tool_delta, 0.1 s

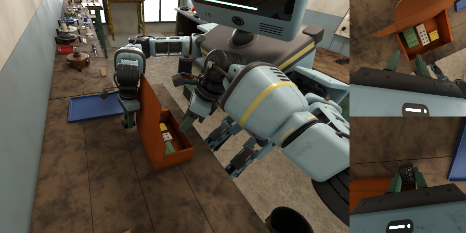R -153 507 557, -7 99 -8, -52 3 85, 33. L 57 365 412, -32 94 10, 22 -3 97, 42. Base. Camera 574, 5 64 77, 100 -7 0

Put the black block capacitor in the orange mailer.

R500500500500500500498 L526515458488509535500
